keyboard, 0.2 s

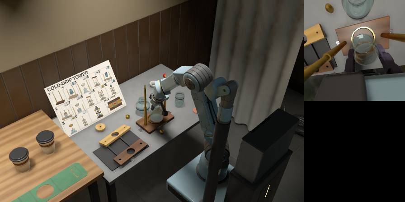R 7 1157 1362, -25 93 27, 74 0 67, 47. Base. Camera 1285, 0 63 78, 100 0 0

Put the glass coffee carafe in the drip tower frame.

> a2 f10 w2 x9
